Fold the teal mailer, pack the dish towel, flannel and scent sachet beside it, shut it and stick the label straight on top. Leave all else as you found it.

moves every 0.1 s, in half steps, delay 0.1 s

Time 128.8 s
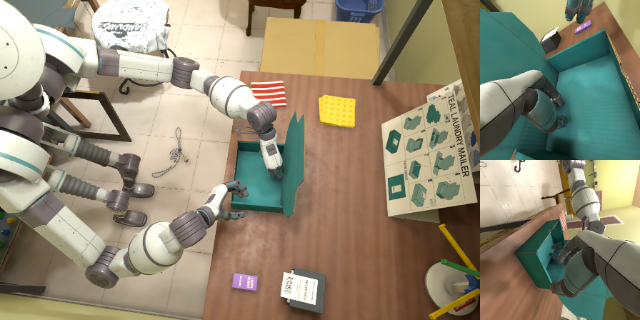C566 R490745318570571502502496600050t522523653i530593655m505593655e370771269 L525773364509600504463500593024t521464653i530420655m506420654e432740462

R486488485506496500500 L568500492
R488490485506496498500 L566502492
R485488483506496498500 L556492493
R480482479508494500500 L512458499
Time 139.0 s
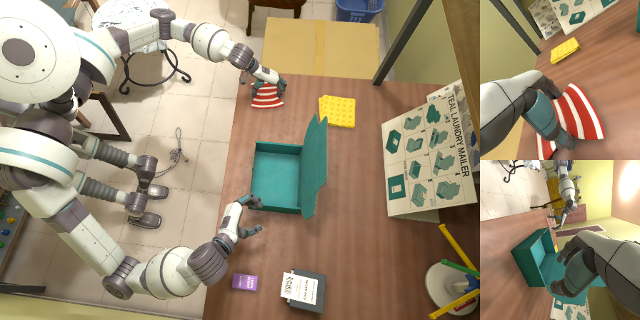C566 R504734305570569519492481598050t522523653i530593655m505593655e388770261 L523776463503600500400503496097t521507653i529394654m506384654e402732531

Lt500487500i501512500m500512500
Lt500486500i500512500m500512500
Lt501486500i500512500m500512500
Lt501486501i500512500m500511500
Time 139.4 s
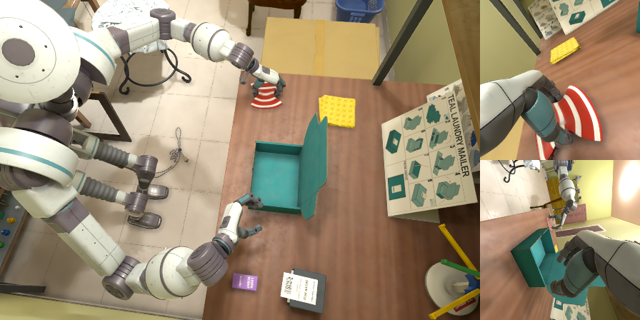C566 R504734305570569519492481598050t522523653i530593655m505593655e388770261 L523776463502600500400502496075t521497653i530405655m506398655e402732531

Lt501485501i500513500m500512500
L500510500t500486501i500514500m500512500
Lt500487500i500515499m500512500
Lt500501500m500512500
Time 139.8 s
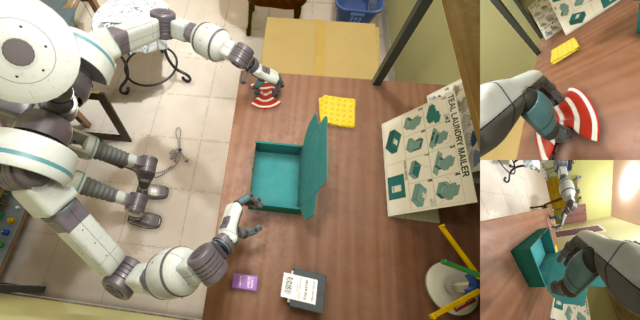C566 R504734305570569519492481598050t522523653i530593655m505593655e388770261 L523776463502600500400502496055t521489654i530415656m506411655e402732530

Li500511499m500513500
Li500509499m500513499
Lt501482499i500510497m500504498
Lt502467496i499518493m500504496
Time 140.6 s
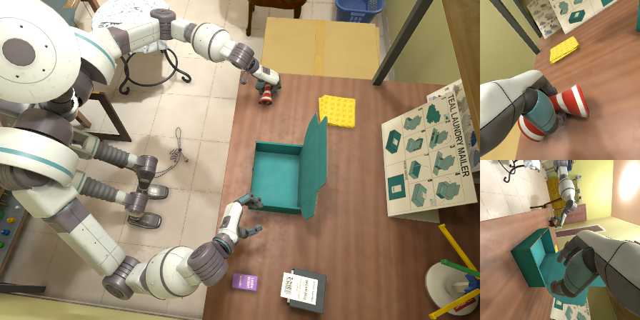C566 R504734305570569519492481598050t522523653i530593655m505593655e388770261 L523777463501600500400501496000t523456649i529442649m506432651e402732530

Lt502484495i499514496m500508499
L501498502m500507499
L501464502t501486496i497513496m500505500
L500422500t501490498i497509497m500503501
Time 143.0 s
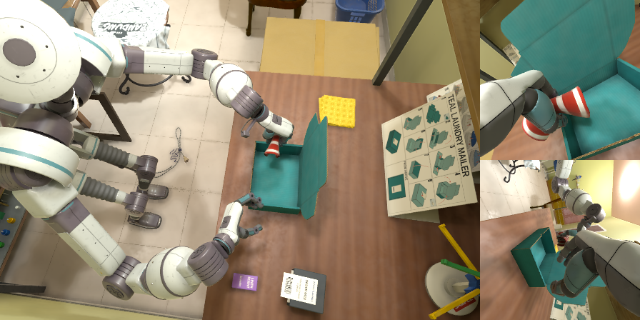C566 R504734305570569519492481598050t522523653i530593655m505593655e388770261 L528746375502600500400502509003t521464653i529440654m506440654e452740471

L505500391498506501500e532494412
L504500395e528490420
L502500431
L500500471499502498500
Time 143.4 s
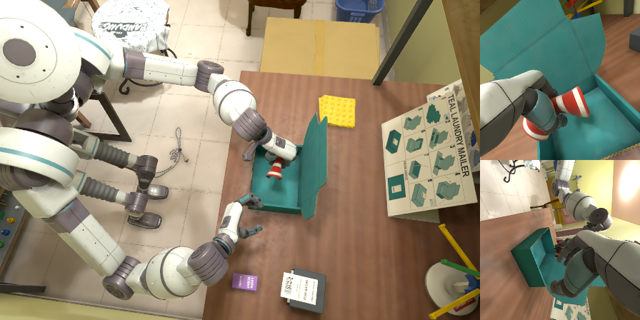C566 R504735304570569519492481598050t522523653i530593655m505593655e388770261 L528746354501600500401501512003t521464653i529440654m506440654e458739455

hold
hold
hold
hold
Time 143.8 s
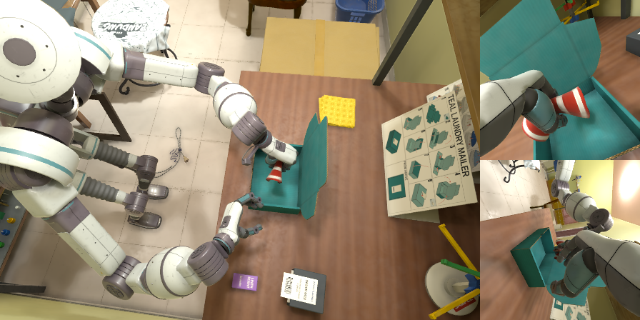C566 R504734305570569519492481598050t522523653i530593655m505593655e388770261 L528746354502600500401502513003t521464653i529440654m506440654e457739455

hold
L500500500
hold
hold
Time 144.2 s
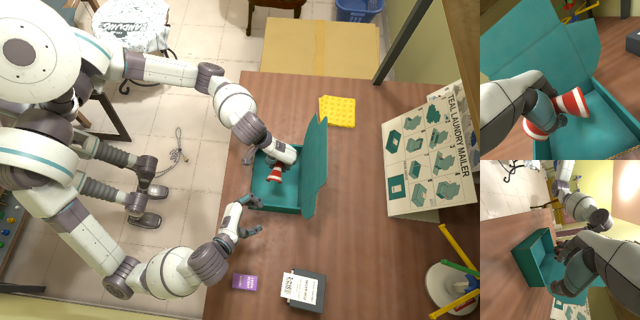C566 R504734305570569519492481598050t522523653i530593655m505593655e388770261 L529746354502600500401502513003t521464653i529440654m506440654e457739455

hold
hold
hold
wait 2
L500544500
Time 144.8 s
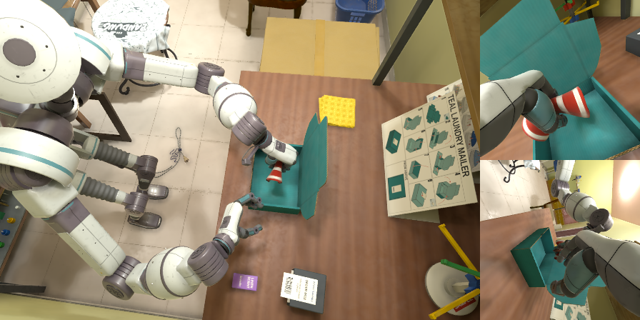C566 R504734305570569519492481598050t522523653i530593655m505593655e388770261 L529746354502600500401502513003t521464653i529440654m506440654e457739455

L500590500
L500616500
L500604500e472540512
L498584501e478530510
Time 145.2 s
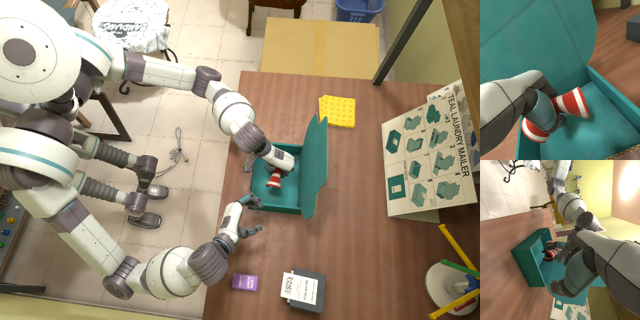C566 R504735305570569519492481598050t522523653i530593655m505593655e388770261 L529766354502600500401502513003t521464653i529440654m506440654e452748456

L498560501e483522507
L500532500
L500510500
hold
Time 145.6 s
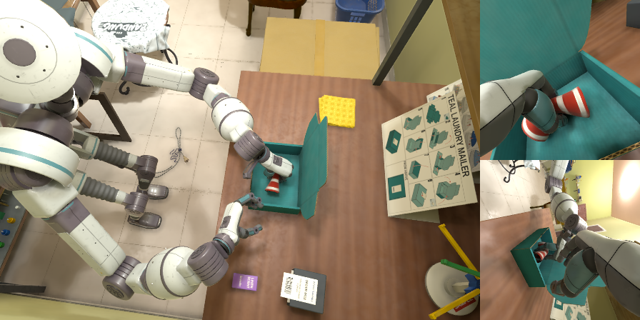C566 R504734305570569519492481598050t522523653i530593655m505593655e388770261 L529774354502600500401502513003t521464653i529440654m506440654e449751457

hold
hold
hold
hold
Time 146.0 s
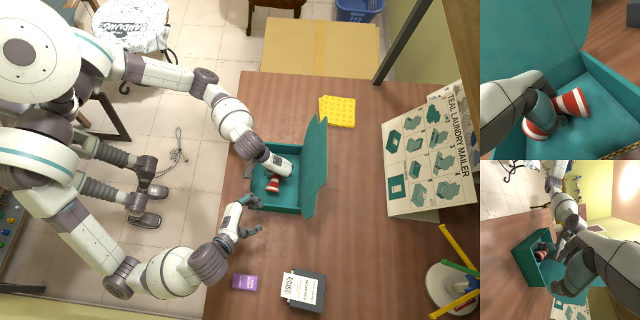C566 R504734305570569519492481598050t522523653i530593655m505593655e388770261 L528774354502600500401502513003t521464653i529440654m506440654e449751457

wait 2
Lt500503501i501495502m499494502
Lt500519503i501472506m499479504
Lt500532501i501450502m499450502
Lt500534499i499454498m500449498
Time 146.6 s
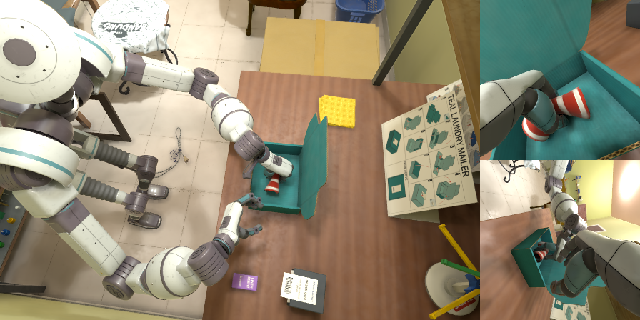C566 R504734305570569519492481598050t522523653i530593655m505593655e388770261 L528774354502600500401502513033t521476655i531421659m505425657e449751457

Lt500528497i499467495m501462496
Lt500520496i499476493m501483496
Li500489497m500495499
Lt500499500i500499500
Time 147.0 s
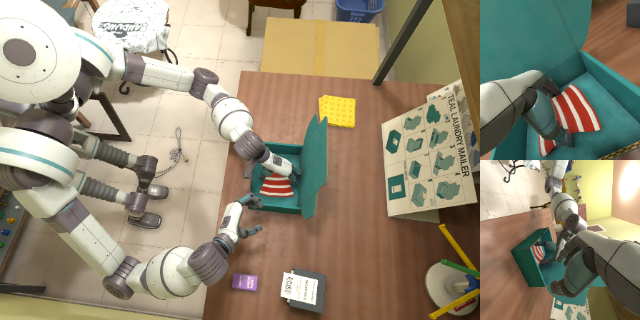C566 R504734305570569519492481598050t522523653i530593655m505593655e388770261 L528774354502600500401502513114t521511652i530375653m506379654e449751457

Lt500494501i500505502
Lt500494502i500505502
hold
hold
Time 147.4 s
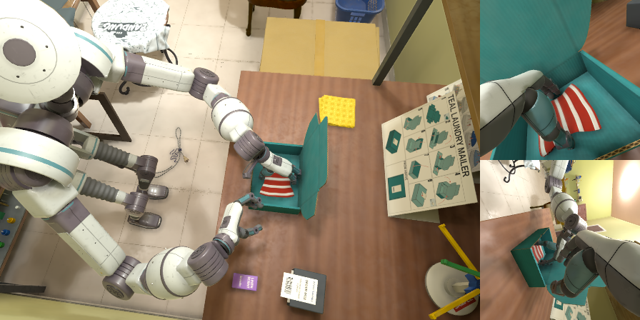C566 R504734305570569519492481598050t522523653i530593655m505593655e388770261 L528774354502600500401502513108t521507653i530378654m506378654e449751457

Lt500499500
hold
hold
L494464502
L488426503
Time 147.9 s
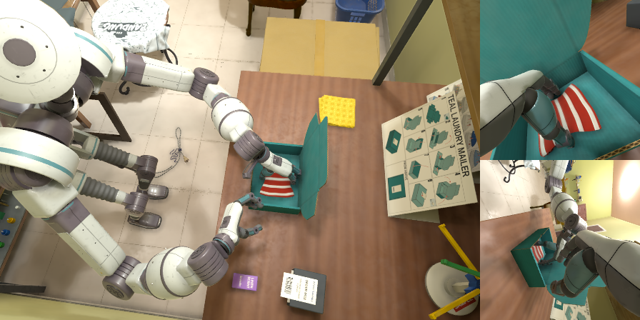C566 R504735305570569519492481598050t522523653i530593655m505593655e388771261 L528772354502600500401502513107t521506653i530379655m506378654e450751457

L483402505e525464499
L475408507e523464502
L467414515e517468508
L462424519501500502500e511474511
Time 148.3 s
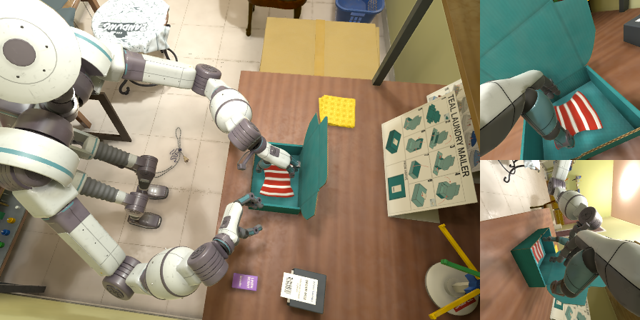C566 R504734305570569519492481598050t522523653i530593655m505593655e388770261 L523753356503600499401503513107t521506653i530379655m506378654e454744459

L473452514
L489482505
hold
L502502499
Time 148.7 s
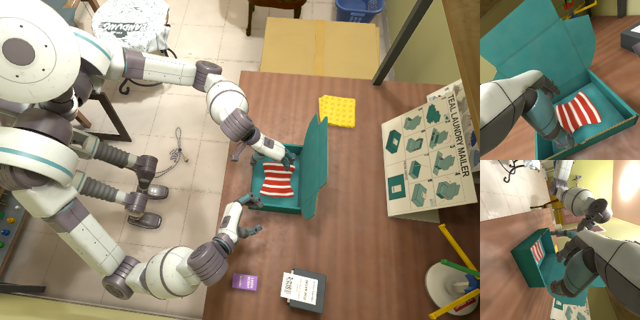C566 R504734305570569519492481598050t522523653i530593655m505593655e388770261 L519747358502600500401502512107t521506653i530379655m506378654e454742460

hold
hold
L508498545500502500500t500503500i500496500m500497500
L519498590500506500500t500507499i500493499m500493500
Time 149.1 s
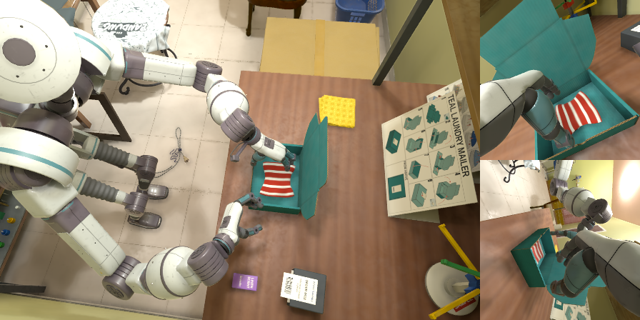C566 R504734304570569519492481598050t522523653i530593655m505593655e388770261 L520747360502600500401502513109t521506653i530377655m506378654e454742462

L524498618500508500500t500509498i500491498m500490499
L522498616500508500500t500510496i500491496m500489497e467488600
L521498615500508500500t500512495i500490495m500490496e465484599
L523498612500508500500t500512494i500489494m500490494e461482594
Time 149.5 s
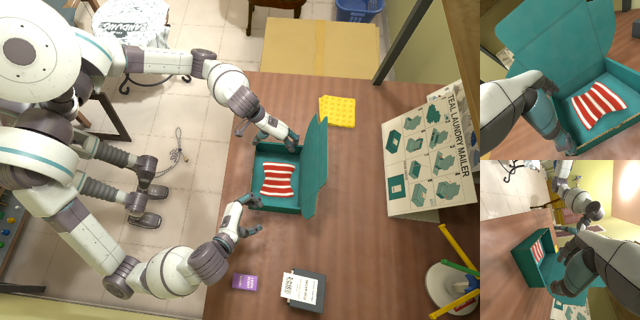C566 R504734305570569519492481598050t522523653i530593655m505593655e388771261 L525746384502600500402502519119t521519649i530368653m505365652e447740482

L523498612501508502500t502511493i500486491m500489493
L523498614501508502500t500510494i500491493m500489492
L525498613498508501500t498510493i500493492m500489491
L526498611498506501500t499510491i500486488m500489491
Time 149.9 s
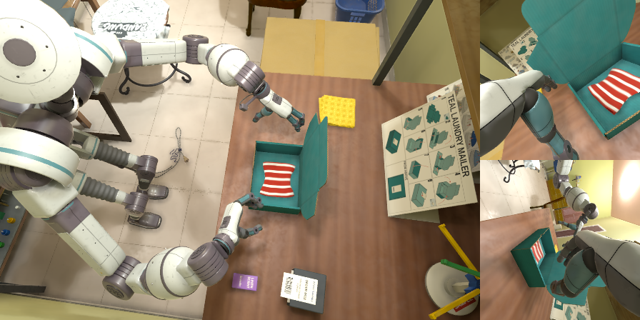C566 R504734305570569519492481598050t522523653i530593655m505593655e388771261 L529746407501600500403501525119t521533641i530356644m505351642e438737499

L537502606500506500500t500508492i500487489m500492492
L554504597e480474541
L577510576t500502497
L594512557t500501498
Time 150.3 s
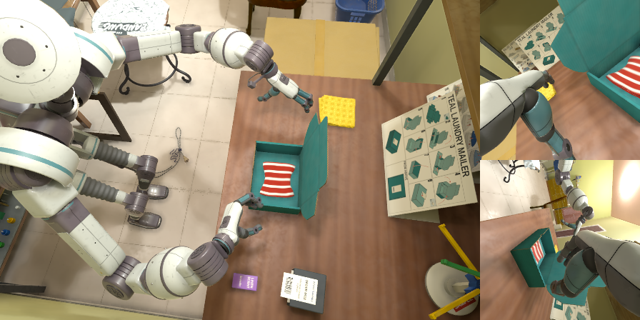C566 R504734305570569519492481598050t522523653i530593655m505593655e388771261 L540747428501600500404501528119t521541633i530343634m505343634e434732507

L607516533500496500500
L611516519499494498500
L615516510501494498500
L615516510501494498500
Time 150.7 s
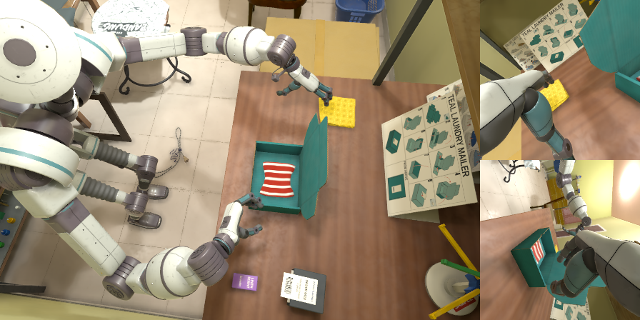C566 R504734305570569519492481598050t522523653i530593655m505593655e388770261 L562750433500600499403500525119t521542632i530343633m505343634e443731497

L614518508501494496500e556478431
L614518508501494496500e555470429
L614518508501494496500
L610522507501494498500
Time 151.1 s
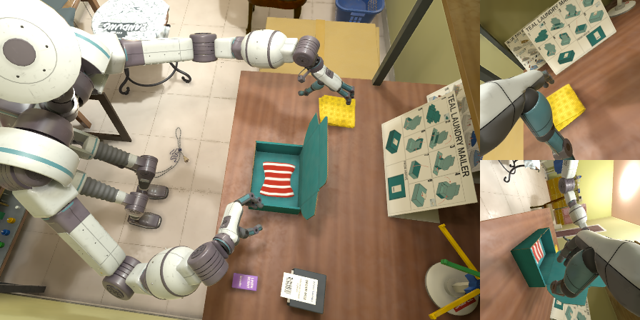C566 R504734305570569519492481598050t522523653i530593655m505593655e388770261 L585753436500600499402501522119t521542632i530343633m505343634e455724482

L593542506501494498500
L571562503
L540582501503496495500
L516584498
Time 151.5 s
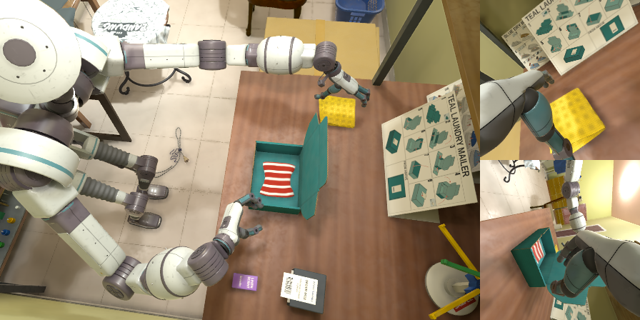C566 R504735304570569519492481598050t522523653i530593655m505593655e388770261 L600765437500600499402500519119t521542632i530343633m505343634e463720466

L501560498
hold
hold
L499500498
